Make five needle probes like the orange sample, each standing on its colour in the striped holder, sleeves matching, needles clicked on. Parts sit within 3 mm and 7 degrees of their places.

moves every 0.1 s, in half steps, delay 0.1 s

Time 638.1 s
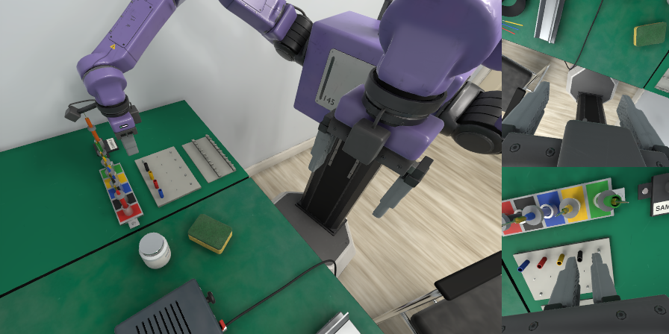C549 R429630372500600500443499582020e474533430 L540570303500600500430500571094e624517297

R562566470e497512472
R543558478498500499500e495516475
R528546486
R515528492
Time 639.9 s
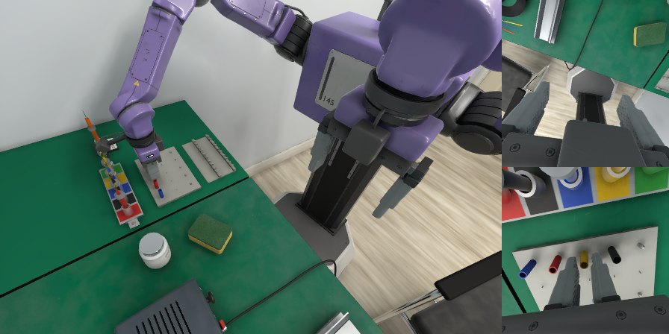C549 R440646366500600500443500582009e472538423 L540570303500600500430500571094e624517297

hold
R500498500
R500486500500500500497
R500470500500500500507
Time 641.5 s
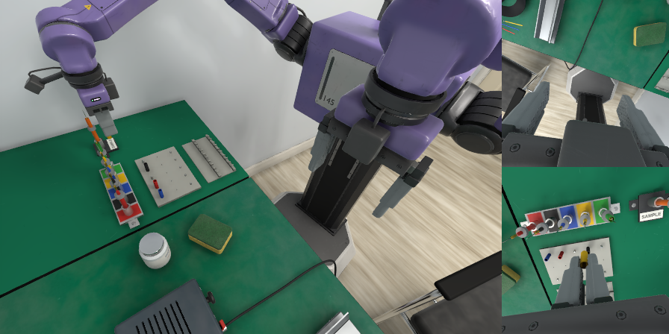C549 R419606365501600500443500582010e476531423 L540570303500600500430500571094e624517297

R468506483
hold
hold
hold
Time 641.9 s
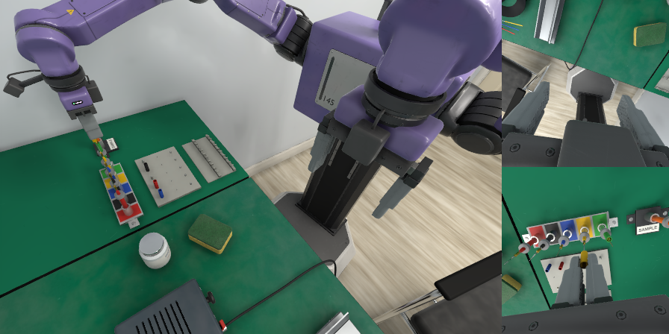C549 R415607363500600500443500582010e475535419 L540570303500600500430500571094e624517297

hold
R500510500
R500520500
R500532500
R500536500
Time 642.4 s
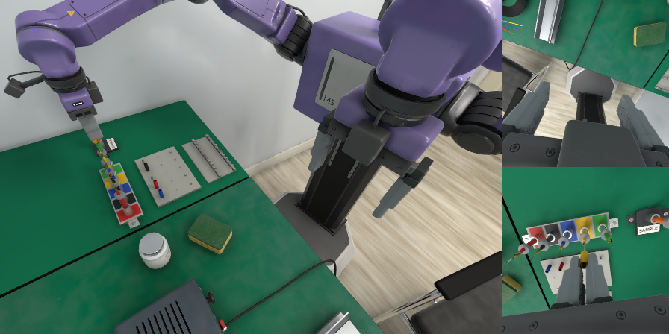C549 R415609363500600500443500582010e474536419 L540570303500600500430500571094e624517297

R500538500
R500536500
R500534500
R500532500
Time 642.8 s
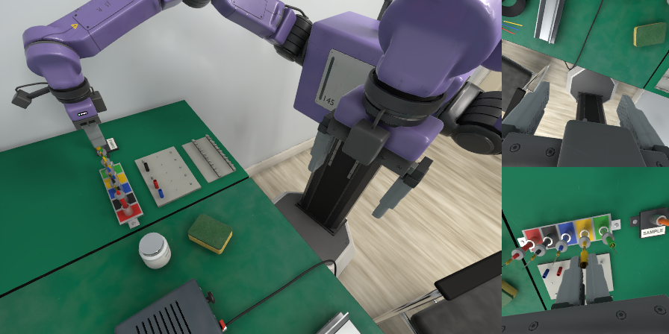C549 R414615363500600500443500582010e473538419 L540570303500600500430500571094e624517297

R500530500
R500528500e500506494
R500528500
R500528500
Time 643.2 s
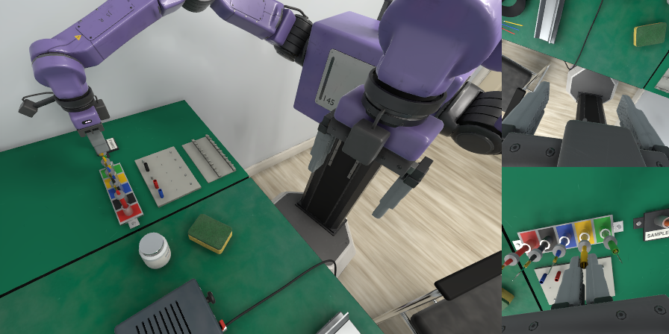C549 R414620363500600500443500582010e472540418 L540570303500600500430500571094e624517297

R500526500
R500522500
R502516501
R502508501
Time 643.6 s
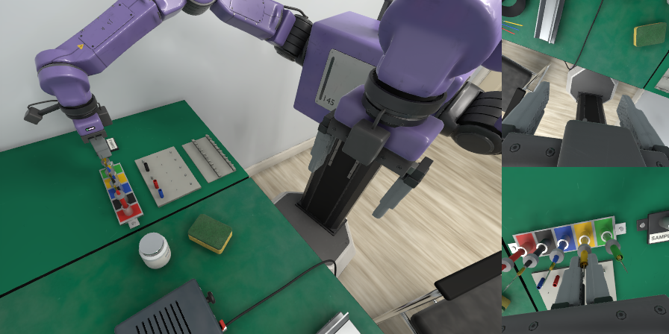C549 R414624363500600500443500582010e472541417 L540570303500600500430500571094e624517297

hold
hold
hold
hold
R500500500500500500510
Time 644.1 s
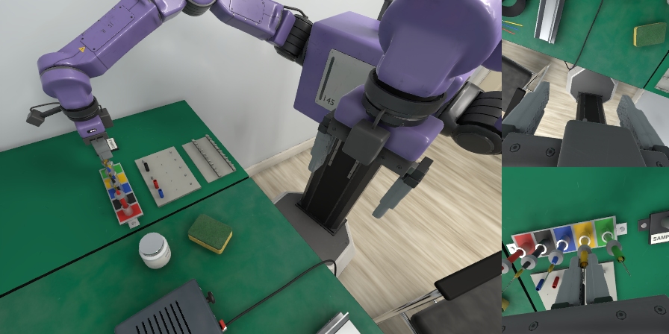C549 R415625363500600500443500582010e472541417 L540570303500600500430500571094e624517297

hold
hold
hold
R505498504
R517498512
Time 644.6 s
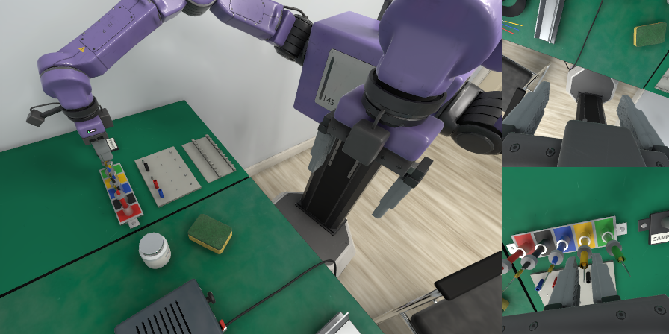C549 R415625363500600500443500582020e472541417 L540570303500600500430500571094e624517297

R540498519
R572502523
R597510506
R611522477
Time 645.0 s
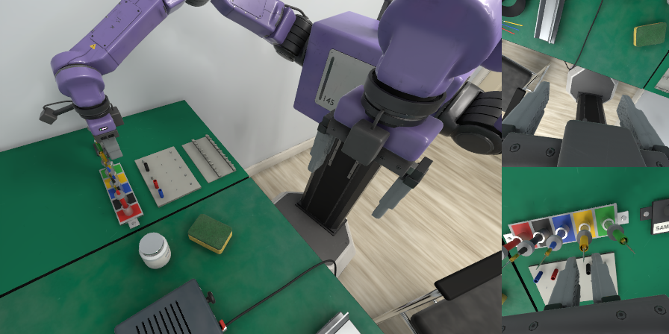C549 R424625366500600500443500582020e474535424 L540570303500600500430500571094e624517297

R613532449
R610542433e519486456
R599552433
R584564443
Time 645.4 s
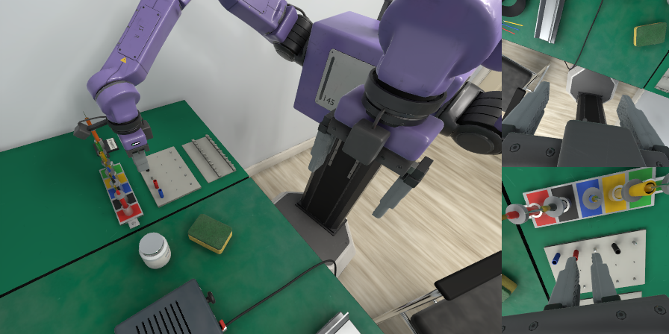C549 R442631357500600500443500582020e476532419 L540570303500600500430500571094e624517297

R562566459
R540558473
R524540485
R511522493
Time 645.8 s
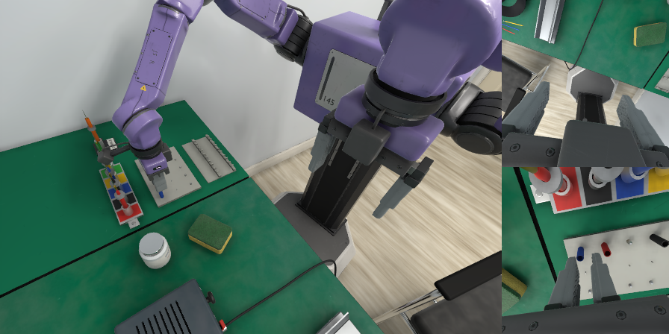C549 R450641351500600500443500582020e476535412 L540570303500600500430500571094e624517297

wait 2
R500500500
hold
R500502500
R500506500
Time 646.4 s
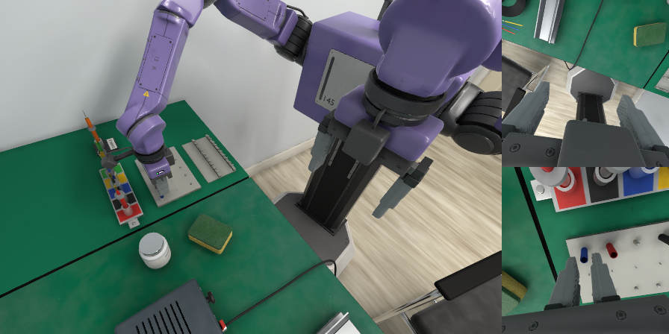C549 R451642351500600500443500582020e476536412 L540570303500600500430500571094e624517297

R500514500
R500518500
R500520500
hold
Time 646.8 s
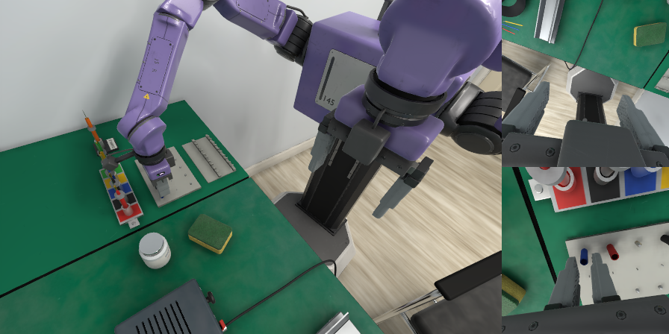C549 R451644351500600500443500582020e476537411 L540570303500600500430500571094e624517297

hold
hold
R500500500500500500489
hold
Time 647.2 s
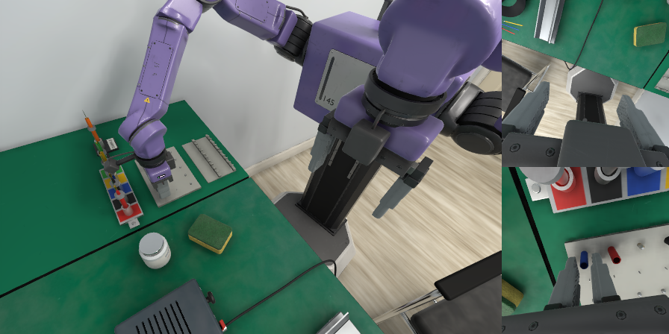C549 R451646351500600500443500582020e476538411 L540570303500600500430500571094e624517297

hold
hold
R500498500
R500486500
R500468500
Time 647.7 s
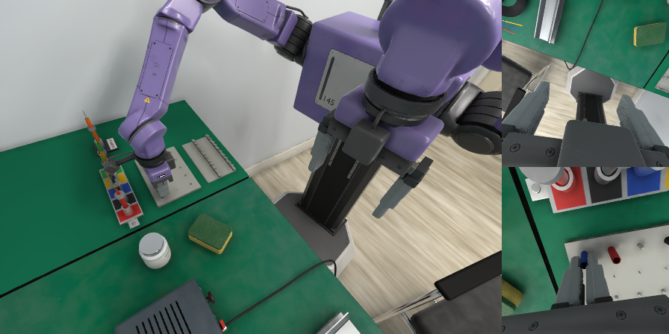C549 R451645351500600500443500582010e476538411 L540570303500600500430500571094e624517297

R502444501
R500420500
R497394501e524446529
R491376503
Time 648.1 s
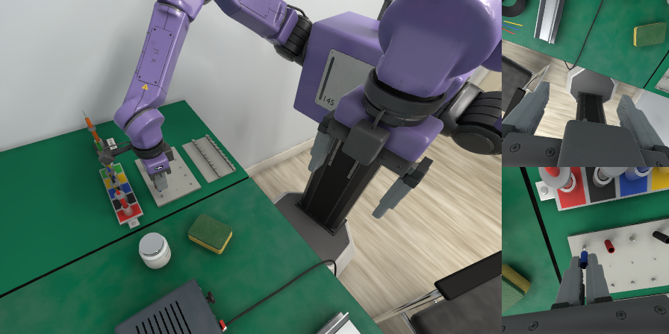C549 R451636351500600500443500582010e477534413 L540570303500600500430500571094e624517297

R469372511
R445380520
R418398532
R398416536
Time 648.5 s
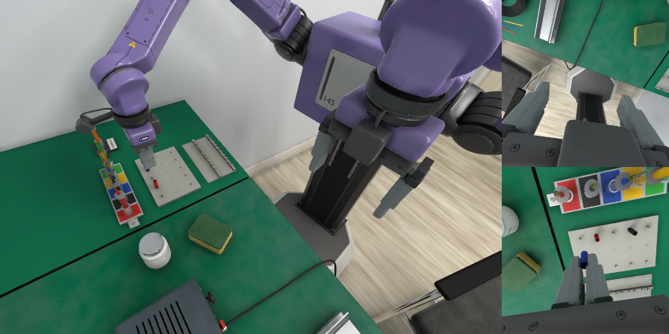C549 R445616353500600500443500582010e480526419 L540570303500600500430500571094e624517297

R384442526
R383464510
R406488493
R433502485
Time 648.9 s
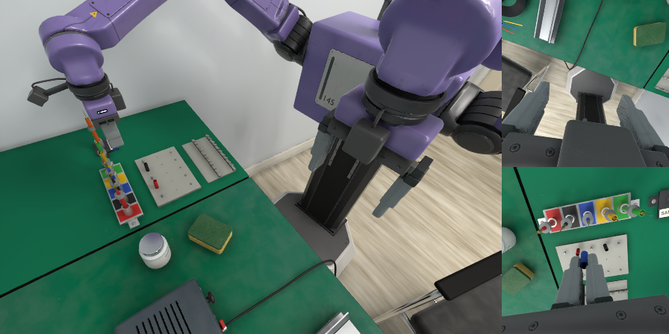C549 R427606357501600500443501582010e478528420 L540570303500600500430500571094e624517297

R465506484
hold
hold
hold
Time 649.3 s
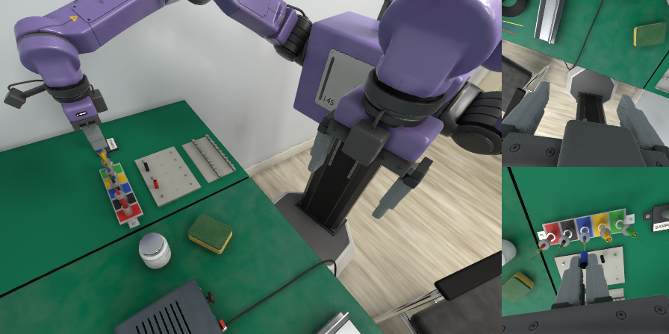C549 R421607354501600500443500582010e476534415 L540570303500600500430500571094e624517297

hold
hold
R498510499
R500520500
R499532502
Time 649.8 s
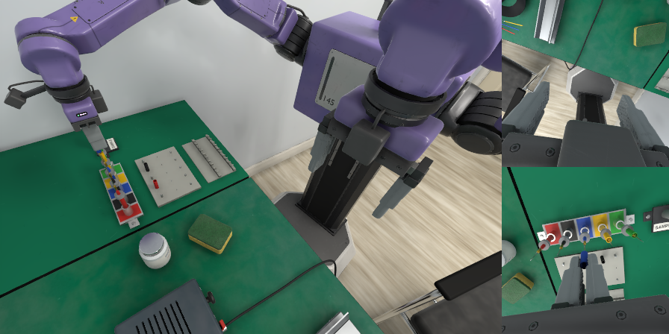C549 R421608354500600500443500582010e476535414 L540570303500600500430500571094e624517297

R499538502
R500540500e496510494
R500538500
R500534500
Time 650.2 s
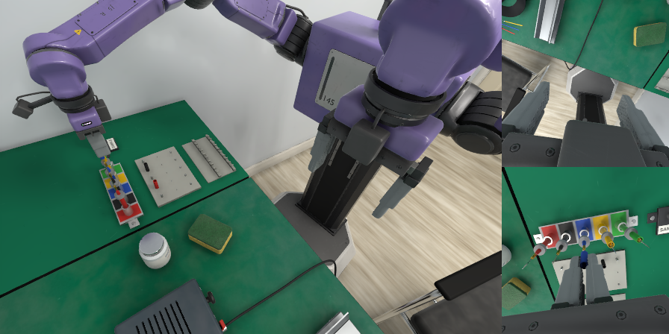C549 R420614354500600500443500582010e475537414 L540570303500600500430500571094e624517297

R500530500
R500528500
R500528500
R500528500
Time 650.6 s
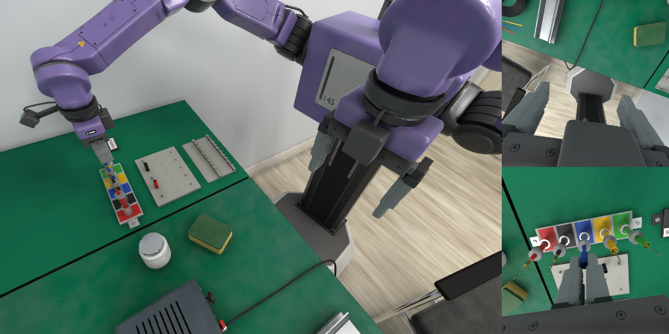C549 R420619354500600500443500582010e474538413 L540570303500600500430500571094e624517297

R500526500
R500526500
R500524500
hold
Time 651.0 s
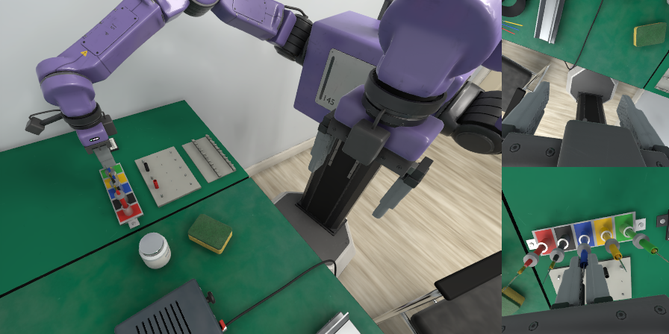C549 R420624354500600500443500582010e473540413 L540570303500600500430500571094e624517297

R500508500
hold
hold
hold
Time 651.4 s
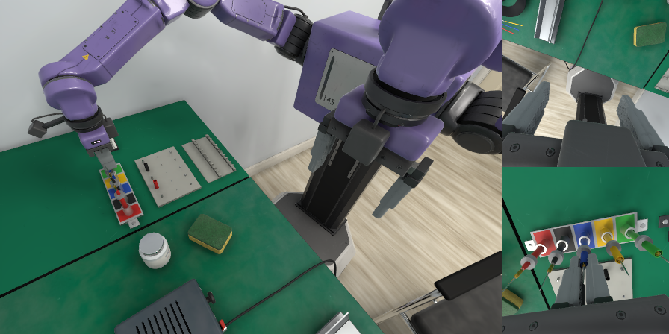C549 R420625354500600500443500582010e473541413 L540570303500600500430500571094e624517297

R500500500500500500510
hold
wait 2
R501500503
R508498507
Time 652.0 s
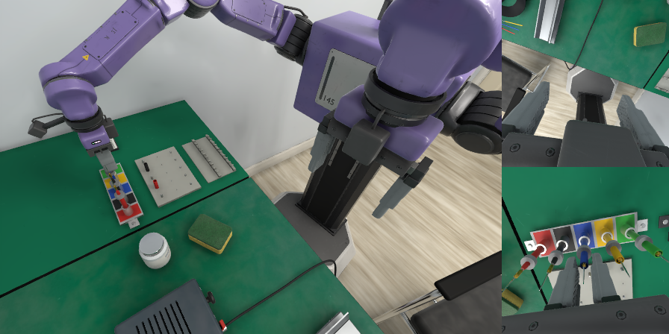C549 R420625354500600500443500582020e473541413 L540570303500600500430500571094e624517297

R520500515
R540502532
R557512550
R559536563e506464561
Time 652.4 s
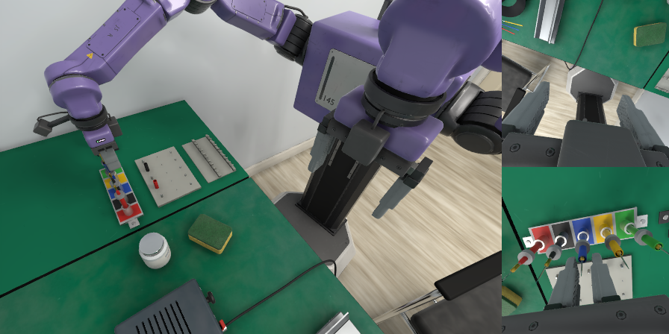C549 R423625356500600500443500582020e473538416 L540570303500600500430500571094e624517297

R551560569
R538578569
R528580562
R520566549
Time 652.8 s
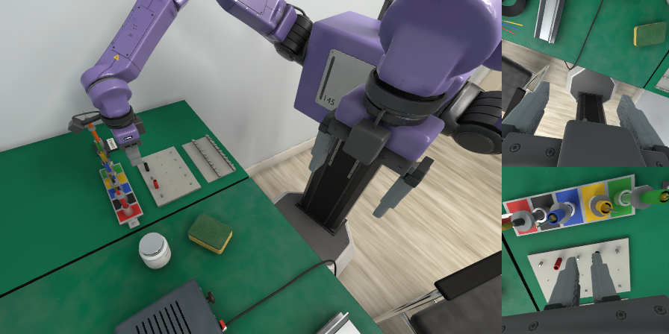C549 R432634368500600500443500582020e473535427 L540570303500600500430500571094e624517297

R514546534
R508526520
hold
hold
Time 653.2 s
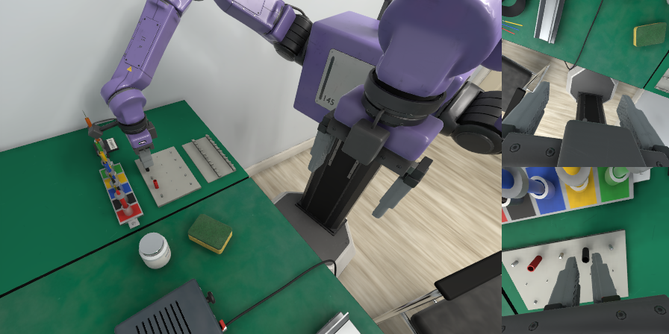C549 R434642374500600500443500582020e472536429 L540570303500600500430500571094e624517297

hold
hold
R500506500
R500512500
R500518500
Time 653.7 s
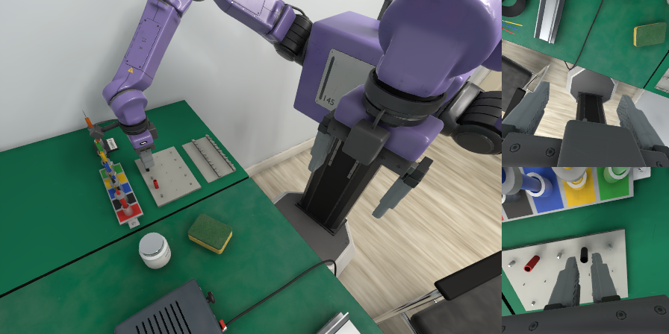C549 R434643374500600500443500582020e472537429 L540570303500600500430500571094e624517297

R498520499
hold
R500508500
hold
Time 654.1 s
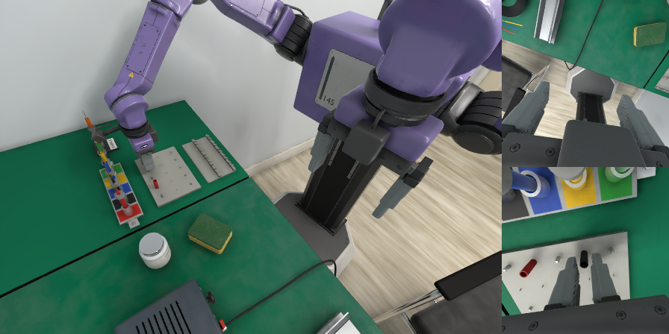C549 R434646374500600500443500582020e471538428 L540570303500600500430500571094e624517297

R502500501500500500489
hold
hold
hold
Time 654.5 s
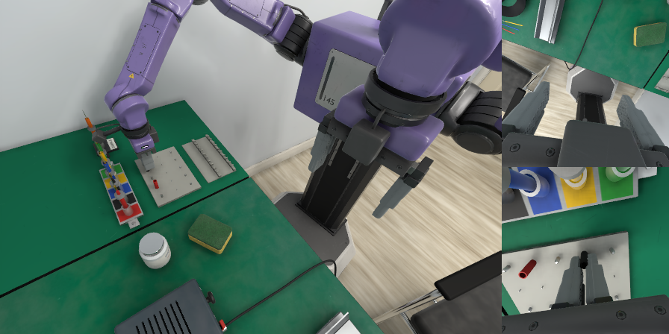C549 R434646374500600500443500582010e471538428 L540570303500600500430500571094e624517297

R500498500
R500486500500500500497
R500468500500500500507
R500444500
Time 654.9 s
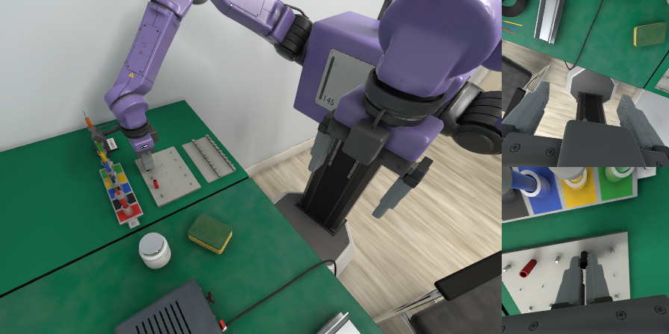C549 R434644374500600500443500582009e471537429 L540570303500600500430500571094e624517297

R500422500e522458516
R501396498
R501378490
R499374470
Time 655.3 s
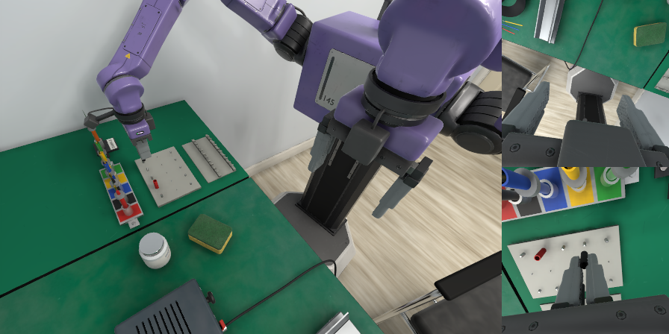C549 R434632374500600500443500582010e474532431 L540570303500600500430500571094e624517297

R499378445
R497396417
R494412395
R480440386
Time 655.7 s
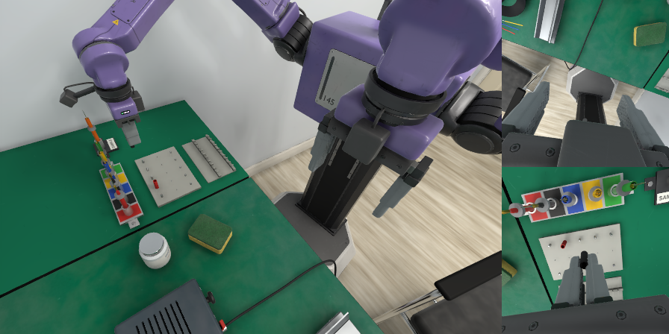C549 R434611363500600500443500582010e479526426 L540570303500600500430500571094e624517297

R466464390
R458488415
R462502443
R474508470
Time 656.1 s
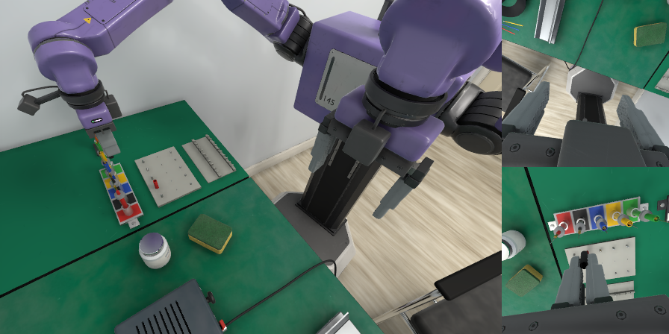C549 R429606348501600501443500582010e479530414 L540570303500600500429500571094e624517297

hold
hold
hold
hold
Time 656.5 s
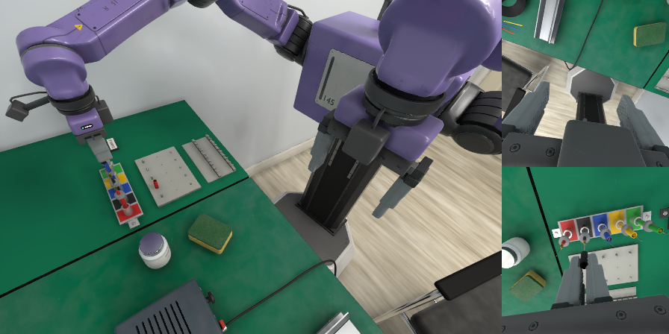C549 R427607346500600500443500582010e478534409 L540570303500600500430500571094e624517297

hold
R499510502
R500520500
R500530500
R500536500e498510493
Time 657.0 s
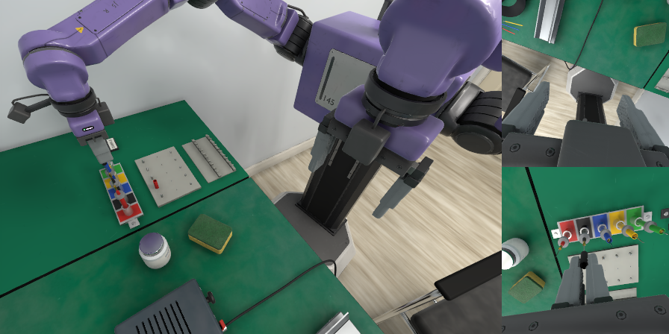C549 R427610346500600500443500582010e478535409 L540570303500600500430500571094e624517297

R500538500
R500538500
R500534500
R500530500
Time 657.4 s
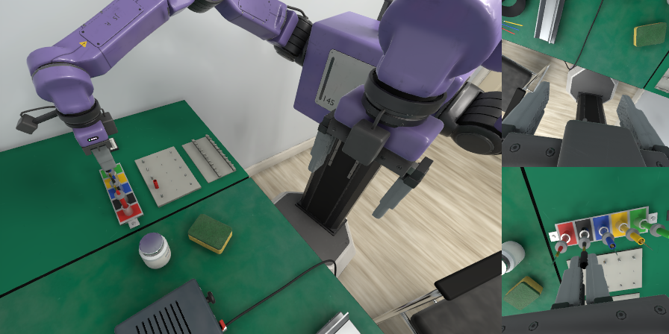C549 R426616346500600500443500582010e477537408 L540570303500600500430500571094e624517297

R500528500
R500528500
R502528501
R502528501
